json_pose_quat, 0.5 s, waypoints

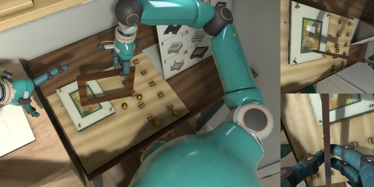R 452 -41 1034, -9 11 -99, 96 -24 -12, 2, tips 0 -10 145, 12 9 146, -12 9 146. L 496 189 1027, 8 -70 -71, 7 -71 70, 126, tips 0 99 128, 12 -99 131, -12 -98 132. Base. Camera 63 218 1728, 36 -34 -87, -54 -83 10
{"right": {"position": [0.452, -0.041, 1.034], "rotation": [0.072, -0.787, -0.612, 0.003], "gripper": 0.002, "thumb": [0.000, -0.010, 0.145], "index": [0.012, 0.009, 0.146], "middle": [-0.012, 0.009, 0.146]}, "left": {"position": [0.496, 0.189, 1.027], "rotation": [0.378, 0.924, 0.049, 0.024], "gripper": 0.126, "thumb": [0.000, 0.099, 0.128], "index": [0.012, -0.099, 0.131], "middle": [-0.012, -0.098, 0.132]}, "base": [0.000, 0.000, 0.000]}

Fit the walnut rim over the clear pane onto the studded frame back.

{"right": {"position": [0.458, -0.004, 1.027], "rotation": [0.243, -0.915, -0.321, 0.010], "gripper": 0.000, "thumb": [0.000, 0.014, 0.131], "index": [0.012, -0.010, 0.136], "middle": [-0.012, -0.012, 0.136]}, "left": {"position": [0.498, 0.164, 1.013], "middle": [-0.012, -0.099, 0.131]}}
